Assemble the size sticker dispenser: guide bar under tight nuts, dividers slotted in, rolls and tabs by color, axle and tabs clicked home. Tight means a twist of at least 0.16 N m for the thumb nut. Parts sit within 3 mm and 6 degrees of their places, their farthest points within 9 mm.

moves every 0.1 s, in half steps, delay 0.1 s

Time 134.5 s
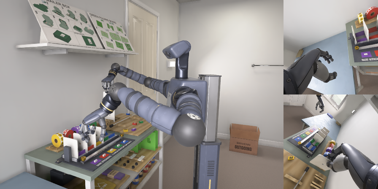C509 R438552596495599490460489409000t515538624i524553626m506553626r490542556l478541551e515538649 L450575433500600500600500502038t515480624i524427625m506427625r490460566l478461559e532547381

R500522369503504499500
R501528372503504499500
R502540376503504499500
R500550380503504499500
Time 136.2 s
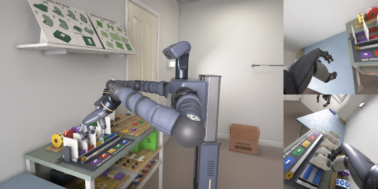C509 R438583541498600495455494411000t515538624i524553626m506553626r490542556l478541551e492543632 L450575433500600500600500502038t515480624i524427625m506427625r490460566l478461559e532548381

R501510498505508504500
R501520498
R500528500
R500528500500502500500
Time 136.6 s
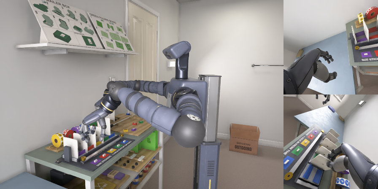C509 R438585541496600497452495413000t515538624i524553626m506553626r490542556l478541551e491543632 L450575433500600500600500502038t515480624i524427625m506427625r490460566l478461559e532548381

R500524500
R500522500
R502522501
R500522500
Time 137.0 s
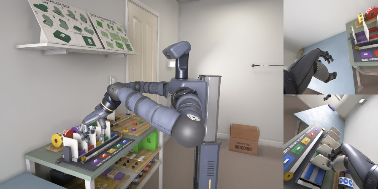C509 R438591541496600497451495413000t515538624i524553626m506553626r490542556l478541551e492546632 L450575433500600500600500502038t515480624i524427625m506427625r490460566l478461559e532548381

R500520500
R500512500
hold
hold
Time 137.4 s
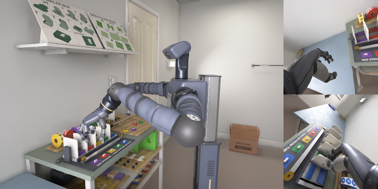C509 R438595541496600497451495413000t515538624i524553626m506553626r490542556l478541551e492548632 L450575433500600500600500502038t515480624i524427625m506427625r490460566l478461559e532548381

Rt501506498i499497499m500497498
R500498500t501500500i500499500m500499500
Rt500499500i500502500m500501500
R500496500t500497500i500503500m500503500
R500490500t500497500i500504500m500504500
R500482500t500493500i500509500m500509500r500499502l500499502
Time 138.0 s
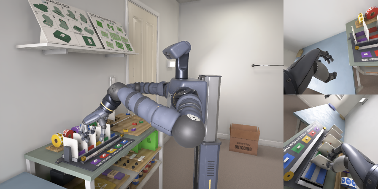C509 R438594541496600497451495413005t515535625i524555626m507556626r490542556l478541551e492548632 L450575433500600500600500502038t515480624i524427625m506427625r490460566l478461559e532548381

R502474501t500495500r500497503l501498503
R502468501r500499506l501499505
R500478500r500499504
R500492500l500500502
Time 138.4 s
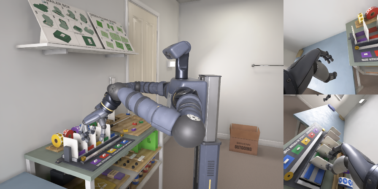C509 R438588541496600497451495413019t515530624i524563626m507564626r490540561l479539555e492546632 L450575433500600500600500502038t515480624i524427625m506427625r490460566l478461559e532548381

Rm500500499r500500502l500500502
Rr500500502
Rr500500502l500500502
R501498504t500498500i499503499m500502500r500500502l500500502
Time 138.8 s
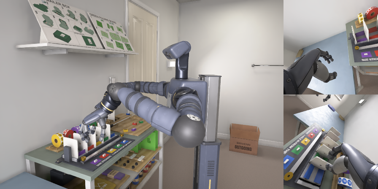C509 R438588541496600497451495413019t515529624i524564626m507564625r490540564l478539558e492545632 L450575433500600500600500502038t515480624i524427625m506427625r490460566l478461559e532548381

R499492521r500500502e513492513
R498486544e524488523
R495486578500498500500
R493488609501498498500
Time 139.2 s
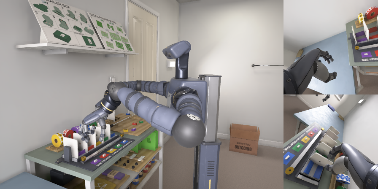C509 R438586547496600497451496413023t515528625i523566625m507566625r490540566l478539559e494544635 L450575433500600500600500502038t515480624i524427625m506427625r490460566l478461559e532548381

R493492628
R493496635503498499500
R492500637503498497500e558500534
R493500635e552494528
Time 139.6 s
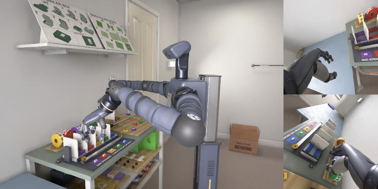C509 R436585575497600498452497412023t515527625i523566625m507566625r490540566l478539559e508545645 L450575433500600500600500502038t515480624i524427625m506427625r490460566l478461559e532548381

R491500634503498499500
R492502637503498499500
R492504637
R491504634503498499500
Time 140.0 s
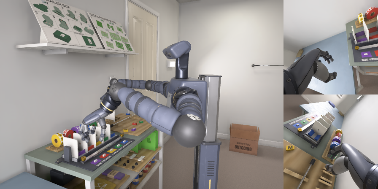C509 R435585604498600499453498412023t515527625i523566625m507566625r490540566l478539559e518545650 L450575433500600500600500502038t515480624i524427625m506427625r490460566l478461559e532548381

R492504630503498497500
R493504622e492492499
R495504597503498499500e489494494
R496502568
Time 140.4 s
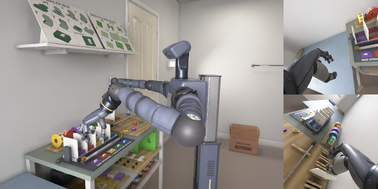C509 R433586632499600499454499411023t515527625i523566625m507566625r490540566l478539559e520545650 L450575433500600500600500502038t515480624i524427625m506427625r490460566l478461559e532548381

R498502537
R497500516
R499500504
hold
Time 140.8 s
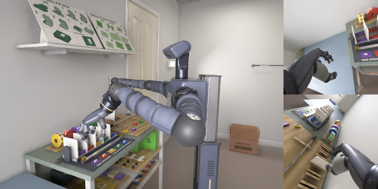C509 R433586639500600500455500411023t515527625i523566625m507566625r490540566l478539559e517545650 L450575433500600500600500502038t515480624i524427625m506427625r490460566l478461559e532548381

hold
R499500502
hold
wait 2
R500514500500502500500t500506500i500497500m500495500
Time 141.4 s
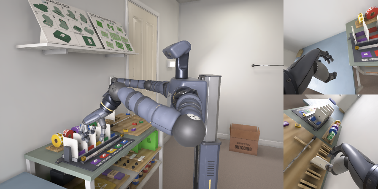C509 R433586639500600500455500411023t515527625i523566625m507566625r490540566l478539559e517545649 L450575433500600500600500502038t515480624i524427625m506427625r490460566l478461559e532548381

R499530502
R499536502t500506500i500497500m500495500
R499532502t500505500i500497501m500495500
R500520500t500505500i500497500m500495500
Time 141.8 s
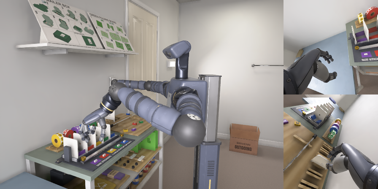C509 R432591639500600500454500411014t515533625i523564625m507561625r490540566l478539559e517546650 L450575433500600500600500502038t515480624i524427625m506427625r490460566l478461559e532548381

R500508500t500505500i500495500m500495500
Rt500505500i500494500m500495500
Rt500505500m500497500
Rt500500499i500494500m500500499
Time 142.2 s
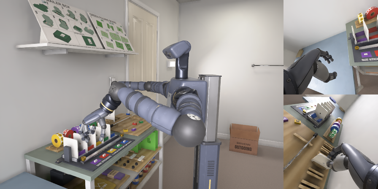C509 R432594639500600500454500411004t515538625i523558626m507556626r490540566l478539559e517547650 L450575433500600500600500502038t515480624i524427625m506427625r490460566l478461559e532548381

Ri500494500
R500498500t500505499i500499499m499497499
R500478500t501511498i499499499m499495499r500500499l501500499
R501456496t502516496i499497498m499494498r500500497l501500497
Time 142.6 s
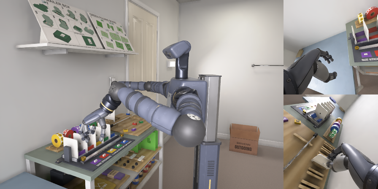C509 R432594639500600500454500411002t515537625i524554626m507555625r490540566l478539559e517547650 L450575433500600500600500502038t515480624i524427625m506427625r490460566l478461559e532548381

R504434476t502515495i499494498m500493497
R509424448498500499500t501513495m500492496r500500497l501500497
R515436412r500500497
R520460384498500499500i498493497l500500498e518486508 Le501500498
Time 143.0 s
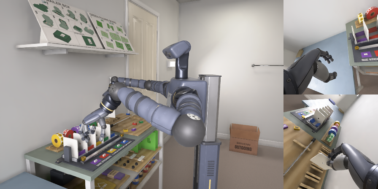C509 R433582634500600500454500411000t515540625i524556626m507555626r490540563l479539556e518544650 L450575433500600500600500502038t515480624i524427625m506427625r490460566l478461559e532548381

R522480370r500500497l500500498
R524494367497500501500
R522504366i499495498r500501497l500501498
R524510367496500501500
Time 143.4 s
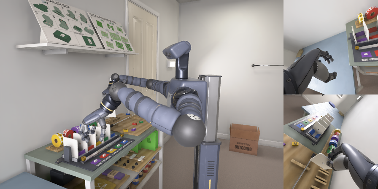C509 R438576608499600499454499411000t515540625i523555625m507555625r490540559l479539554e521543651 L450575433500600500600500502038t515480624i524427625m506427625r490460566l478461559e532548381

R522514366496500501500
R523518368496500501500i499494498r499501499l500501499e465500486
R522520372e458498482
R520520382497500501500e453498476
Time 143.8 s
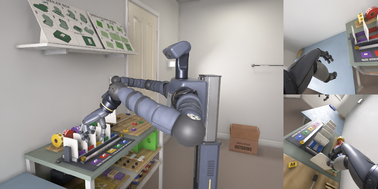C509 R442579582499600498454497411000t515540625i524555625m507555626r490541557l479541552e515543648 L450575433500600500600500502038t515480624i524427625m506427625r490460566l478461559e532548381

R517518406r500501499l500501499
R512512434497500501500
R506506464
R503504484
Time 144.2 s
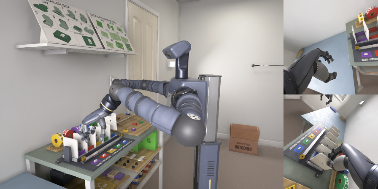C509 R446583558498600496454496411000t515540625i524555626m507555626r490542556l478542551e506543644 L450575433500600500600500502038t515480624i524427625m506427625r490460566l478461559e532547381

hold
R501500498
hold
hold
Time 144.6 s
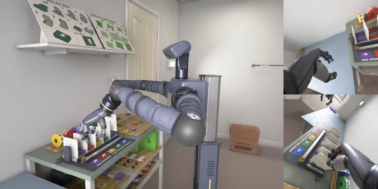C509 R446583556498600496454495411000t515540625i524555626m507555626r490542556l478542551e505544643 L450575433500600500600500502038t515480624i524427625m506427625r490460566l478461559e532547381

hold
R501504503504494506500
R501508504507490511500
R501518503506492508500
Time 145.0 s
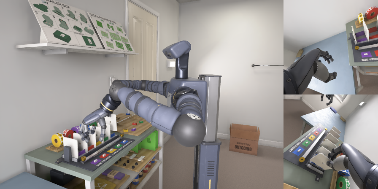C509 R446584556497600497455496411000t515540625i524555626m507555626r490542556l478542551e505544643 L450575433500600500600500502038t515480624i524427625m506427625r490460566l478461559e532547381

R500526500
R500528500m499492496r500501500
R500526500
R500524500
